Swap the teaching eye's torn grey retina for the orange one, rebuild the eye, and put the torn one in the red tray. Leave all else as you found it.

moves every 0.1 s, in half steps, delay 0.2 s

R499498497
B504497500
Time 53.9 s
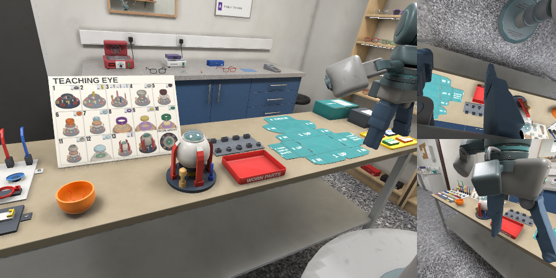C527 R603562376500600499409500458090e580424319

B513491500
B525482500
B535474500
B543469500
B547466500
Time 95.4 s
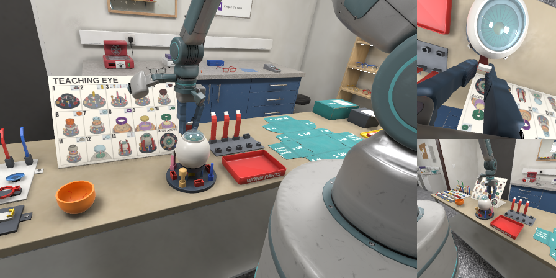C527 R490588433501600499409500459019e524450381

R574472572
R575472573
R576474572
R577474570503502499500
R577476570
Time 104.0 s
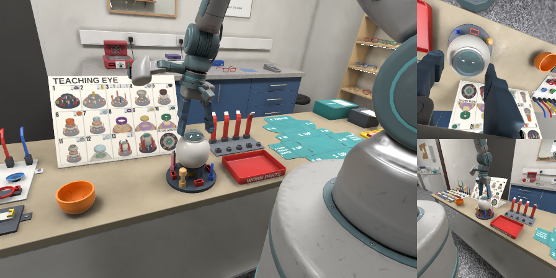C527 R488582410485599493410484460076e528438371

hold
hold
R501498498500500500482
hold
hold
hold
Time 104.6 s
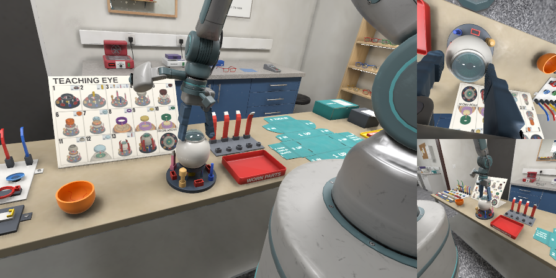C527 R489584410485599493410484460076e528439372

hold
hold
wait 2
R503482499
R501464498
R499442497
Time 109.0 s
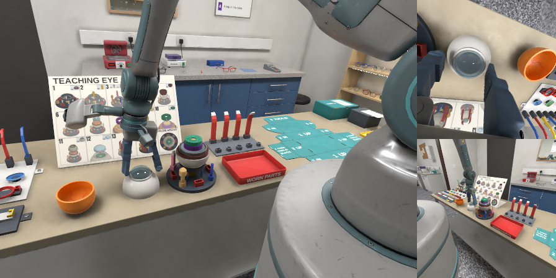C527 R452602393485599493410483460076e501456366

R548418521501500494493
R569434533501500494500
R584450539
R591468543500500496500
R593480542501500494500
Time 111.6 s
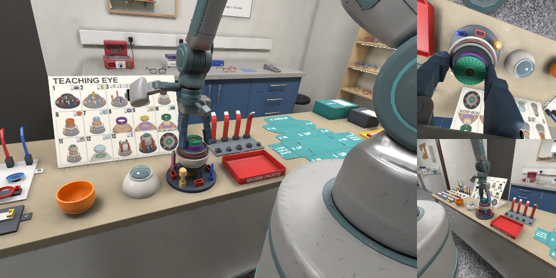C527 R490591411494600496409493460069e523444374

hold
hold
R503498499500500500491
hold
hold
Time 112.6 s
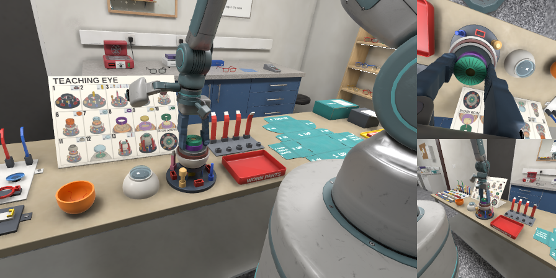C527 R490591411494600497409493460058e523444373

R504470498
R503456499
R498452499
R482458503
R461472508
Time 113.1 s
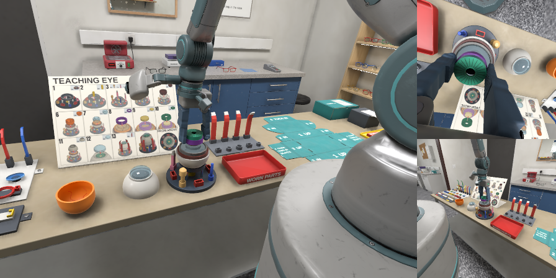C527 R489584411494600497409493460058e525439370

R434492515498498499500
R416514518
R412534521
R416548521
R425560519
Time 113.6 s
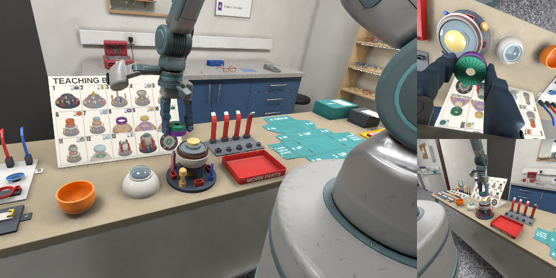C527 R472584415495600496409494459058e516447371

R433570517
R444578514
R454584512
R469584510
R484576504
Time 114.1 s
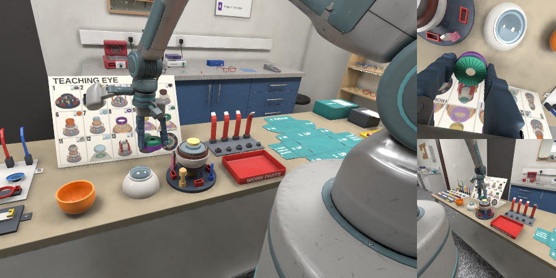C527 R454604420495600496409494459058e503468377

R495554501
R502532501
R504514500
hold
hold
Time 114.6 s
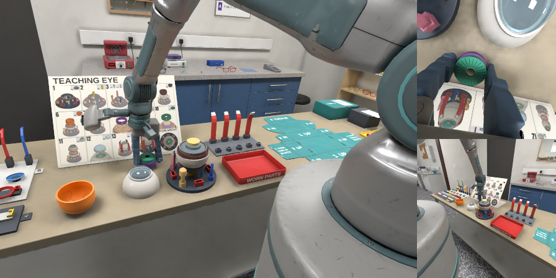C527 R452618421494600496409493459058e500479380

hold
R503504499
R503514499
R503514499
R503506499502502501507
R503500499
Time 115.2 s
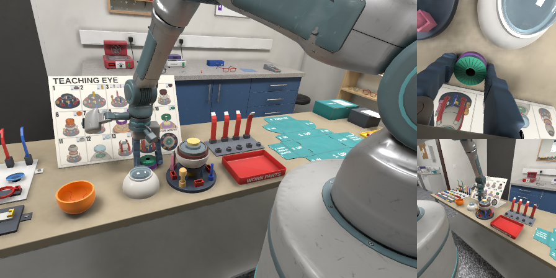C527 R452620421494600496409493459058e499481380

R501498498500500500510
hold
hold
hold
hold
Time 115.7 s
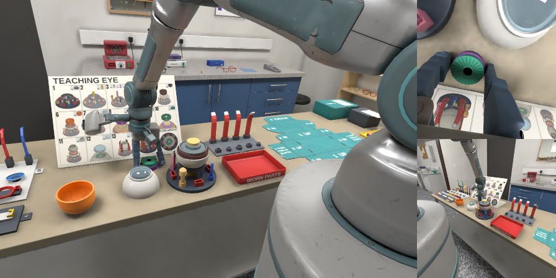C527 R451621421494600497409493460068e499482380

R503496499500500500492
hold
hold
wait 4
R504484498500500500509
R504468498
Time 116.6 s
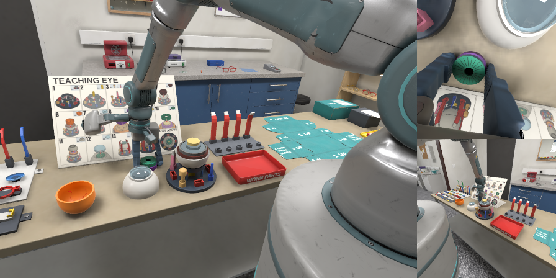C527 R451621421495600497409494460060e499482380

R505440499
R510420499
R525408496499500502500
R542410492499500502487
R556414491499500502500
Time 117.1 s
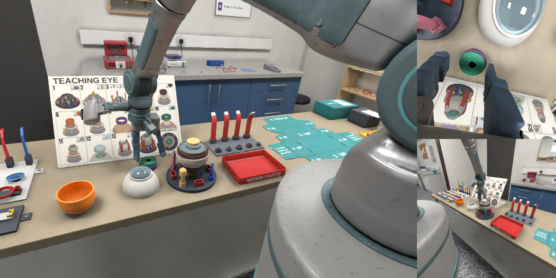C527 R453607421494600497409493460069e503468377

R566422490
R576432488
R583440483499500502500
R588450479
R589462478
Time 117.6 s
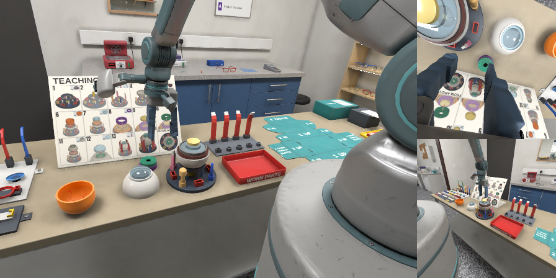C527 R469587418492600497409492460056e517447372

R582482478498500499500
R569498477
R544510479498500499500
R522514485
R509510492
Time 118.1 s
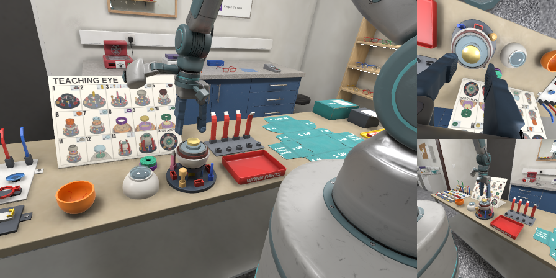C527 R489581412491600496409490460056e527438370

hold
hold
R499512497
R498528499
R500532500
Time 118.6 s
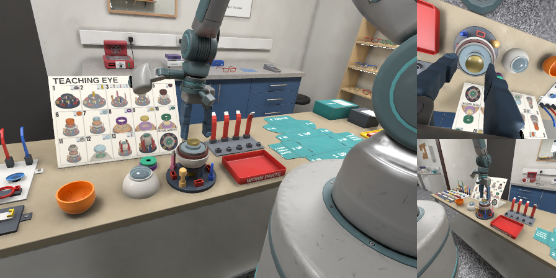C527 R491583411491600496409490460056e526439371

R504526500
R507516500
R505508499
R503502499500500500500
hold
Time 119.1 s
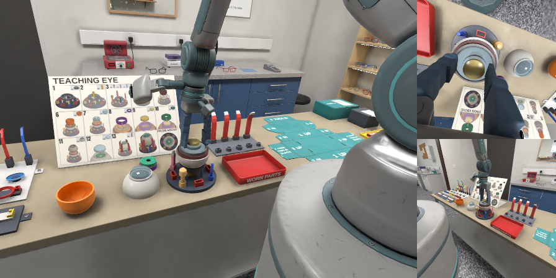C527 R491591411492600496409491460056e524443374

hold
R503498499500500500493
hold
hold
hold
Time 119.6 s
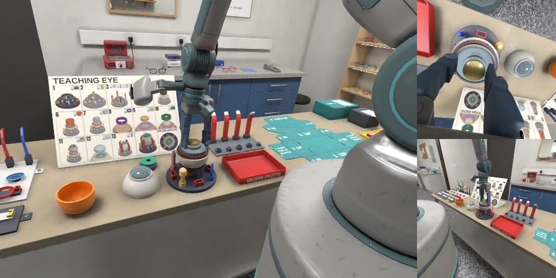C527 R491591411492600495409491460050e524444374

R503498499500500500492
hold
hold
hold
R501498498500500500493
R501498498500500500504
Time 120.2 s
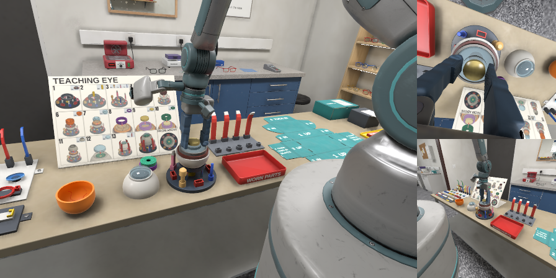C527 R491591411492600495409491460047e524444374

hold
hold
hold
hold
R503482499
R503464499
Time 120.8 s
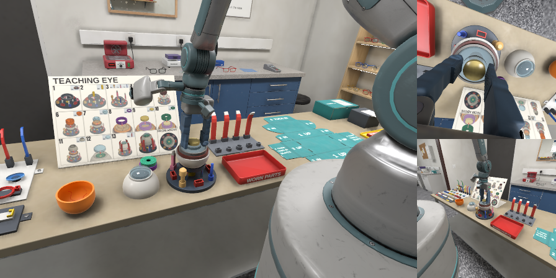C527 R491591411492600495409491460047e524444374

R504446498
R504436498
R502428501
R501430510
R500444528
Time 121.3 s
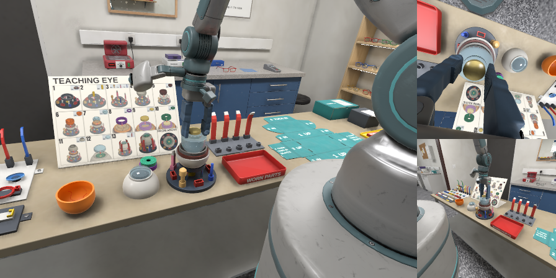C527 R491576411492600495409491460047e529436368

R503464548
R507498571
R512526588
R515548590
R518562582502500501500
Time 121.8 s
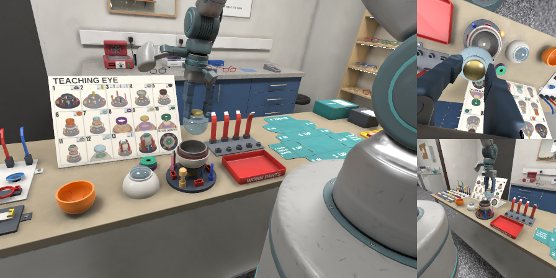C527 R492573426492600494409490460047e531439373

R520576569
R520584558
R515586541
R509582524
R504562509
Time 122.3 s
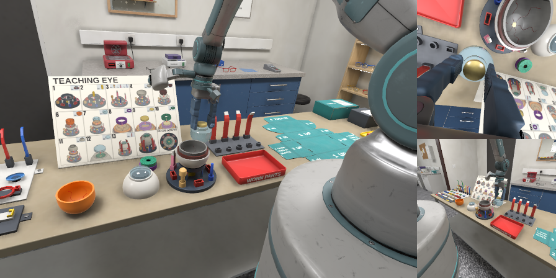C527 R497594444491599494409490460047e531458390

R500536500
R500512496
hold
R501496498
hold
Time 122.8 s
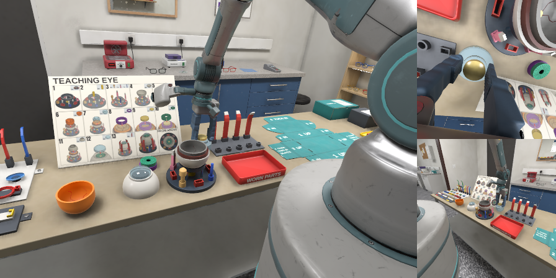C527 R497604445491599495409490460047e529465394

R501498498
R502506497
R502514497499500497500
R501512498
R500508500500500500510
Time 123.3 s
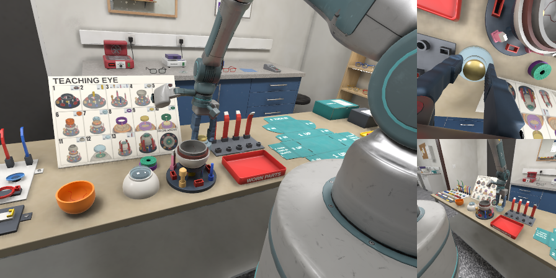C527 R497606445492600495409490460047e529467394

hold
hold
hold
hold
R501498498500500500492
hold
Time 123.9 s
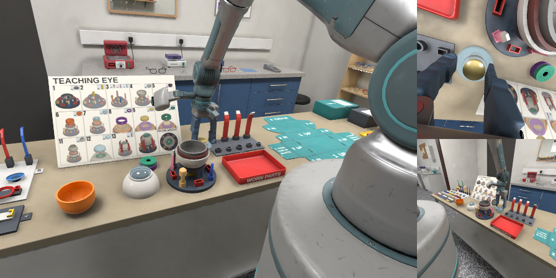C527 R497608445492600495409490460057e528468395

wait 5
R502498497
hold
hold
hold
R501482498500500500507
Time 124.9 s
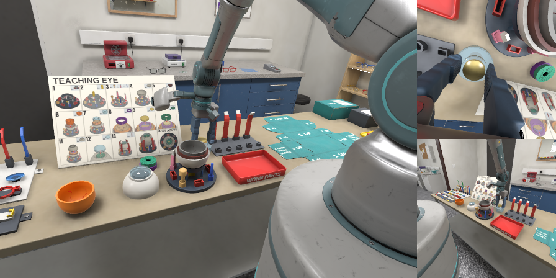C527 R497608445492600495409490460049e528468395

R500464496
R502444492
R507434481501500498500
R513430457
R519438428502500497460
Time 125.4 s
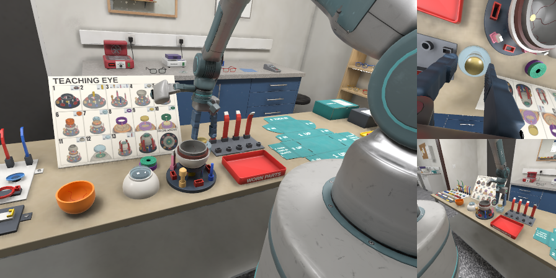C527 R498598444492600495409491460056e530460391

R525452408502500497500
R525468401502500497500
R522484414
R517498431499500497500
R510508462499500497500
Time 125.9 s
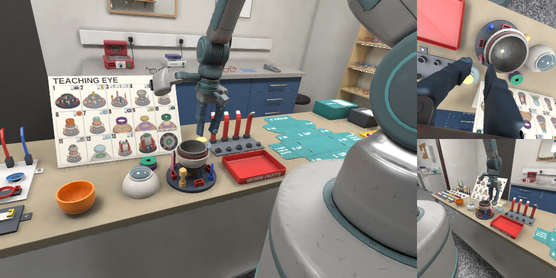C527 R503587422495600498409494460016e532442377

R505512487
R502510497
hold
hold
hold
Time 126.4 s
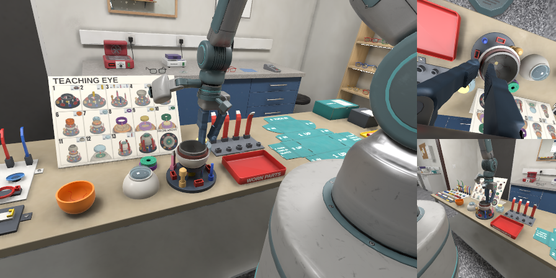C527 R504589417496600497409495460016e531442376

R501510498
R501524498
R503528499
R504522500
R504514500
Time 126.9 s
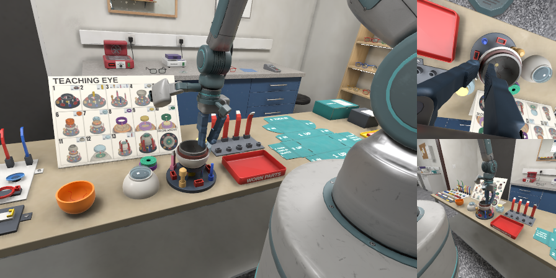C527 R504593417496600497409495460016e530445379

R504508500
hold
hold
R501496498500500500484
hold
hold
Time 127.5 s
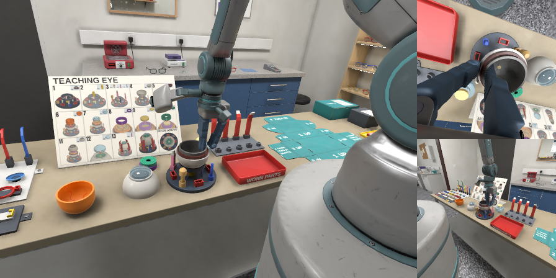C527 R505596417496600497409495460016e530446380

hold
hold
hold
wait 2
R503484499
R503468499
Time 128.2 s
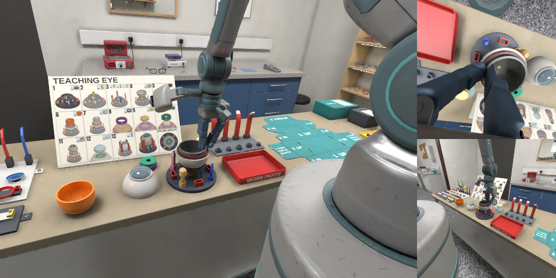C527 R505596417496600497409495460005e530446380

R501450498
R502440497
R505438499
R514444504
R536458514
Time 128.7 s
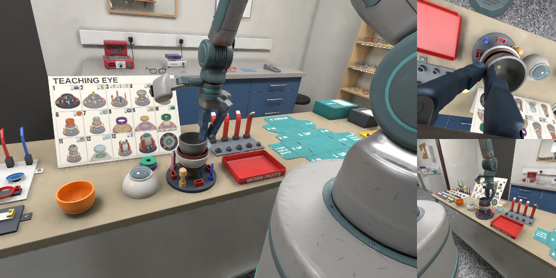C527 R505585417496600497409495460005e533438374

R563474523
R585492528
R597504533
R601514533
R602522531
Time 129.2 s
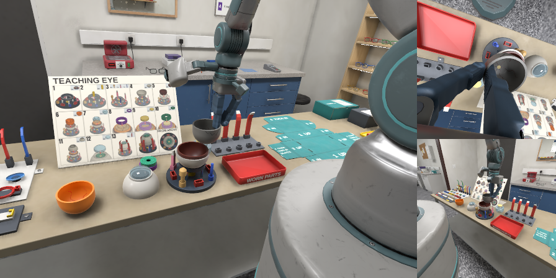C527 R519578423495600497409494460005e545435375

R600528527
R598534526
R593542526
R588550523500500500500
R571558518
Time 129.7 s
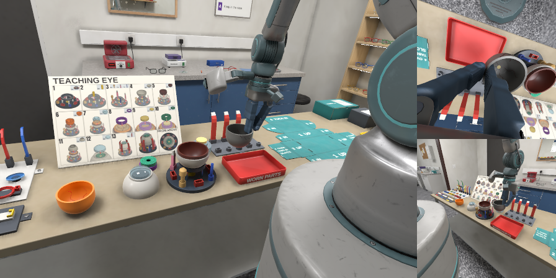C527 R549587431495600497409494459005e559440384

R549562512
R523550504
R504532498
R496512495
hold
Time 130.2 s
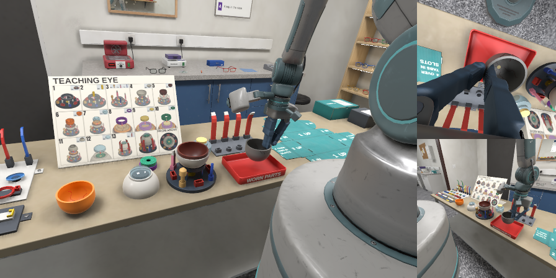C527 R560601434495600496409494460005e565451394

hold
hold
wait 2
R497498498
hold
hold
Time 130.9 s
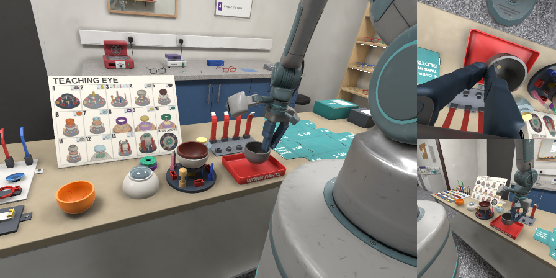C527 R559602434495600497409494460005e565451394

hold
R499514497501500503500
R499530497
R499534497501500503500
R499526497
R500516496
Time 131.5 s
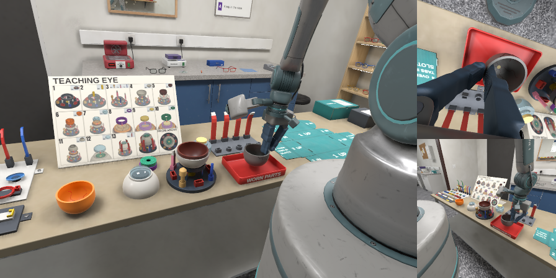C527 R559606434494600497409493459005e565455397

R499508497500500500510
R499500497500500500508
R499498497
hold
hold
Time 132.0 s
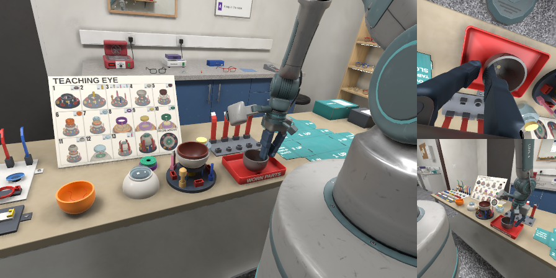C527 R559610434493600497409493459016e565457398

hold
R499482497
R496464495
R489450491
R477446487
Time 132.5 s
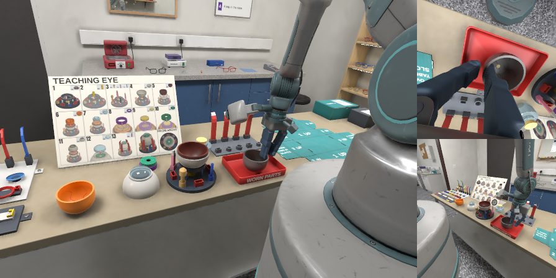C527 R559607434493600497409493459014e565455396

R450448478
R422456464
R403464456
R399472451
R399478451500500500500
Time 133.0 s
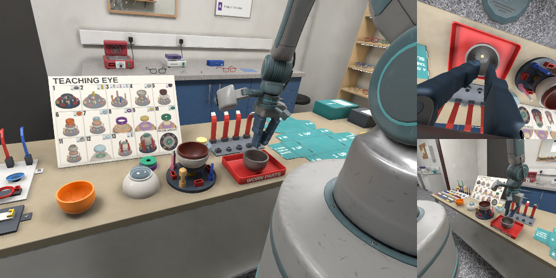C527 R544595428494600497409493459014e555444387

R399482451
R397486450
R397488450
R397490450
R399492451
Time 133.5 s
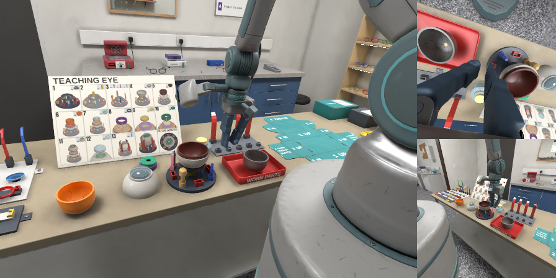C527 R516591415495600497409494460014e538440378

R399494451500500500500
R397496450
R397500450
R400500449
R400502449
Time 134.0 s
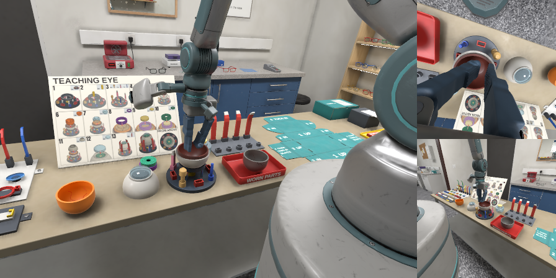C527 R489590403496600498409495460014e521441369

R400504449499500502500
R402506450
R401506452
R402510450
R402514450
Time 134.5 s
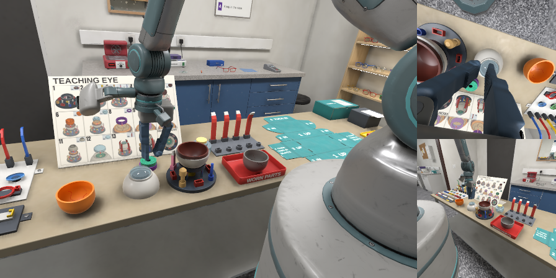C527 R461592390496600498409496460014e505447360

R404518450
R408522452
R420528459
R438534467500500500500
R467532481
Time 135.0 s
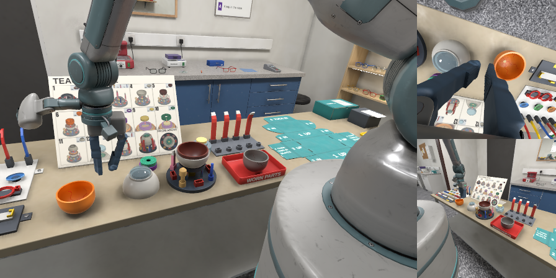C527 R436598377496600498409496460014e491458352

R491524495
R504510500
hold
R503498499
hold
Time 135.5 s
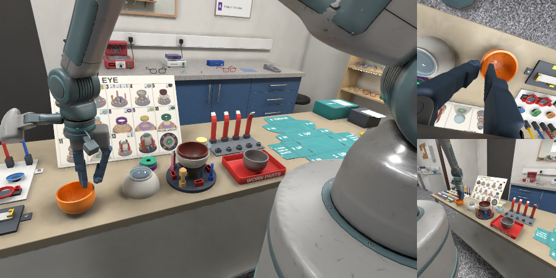C527 R431604375496600498409496460014e487463351

hold
hold
R506496501
hold
R506496501
hold
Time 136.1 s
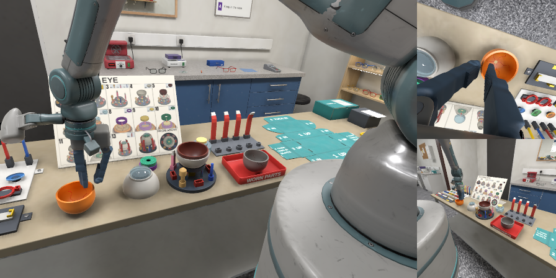C527 R432604376496600498409496460014e487463351

hold
hold
R504512498
R505528496499498502500
R506532497
R507526500
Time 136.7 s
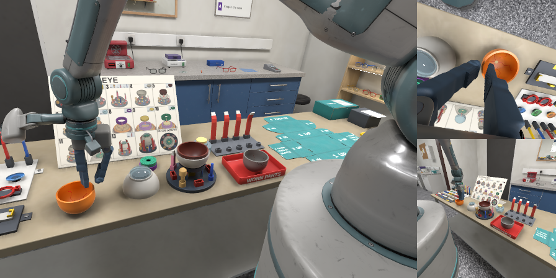C527 R432606375496600497409496460014e486465352

R507516500
R504508500
hold
hold
R503496499500500500486
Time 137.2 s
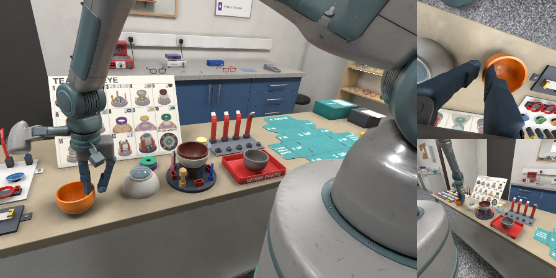C527 R433612375496600497409495459014e485468353

hold
hold
hold
hold
hold
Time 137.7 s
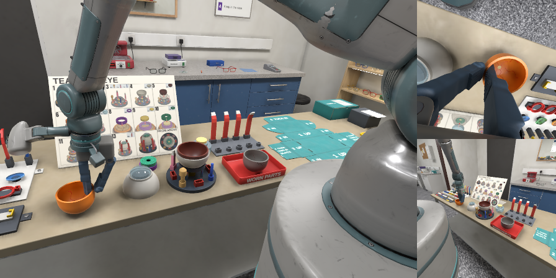C527 R433612375496600497409495459005e485468353

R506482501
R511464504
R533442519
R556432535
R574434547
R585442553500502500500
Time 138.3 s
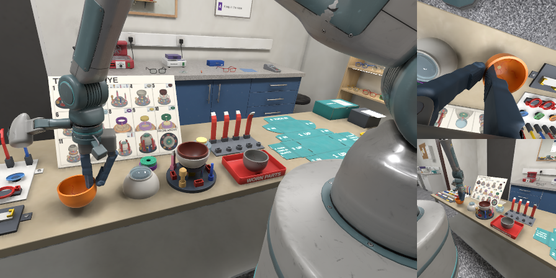C527 R437603378495600497409495459005e492459354

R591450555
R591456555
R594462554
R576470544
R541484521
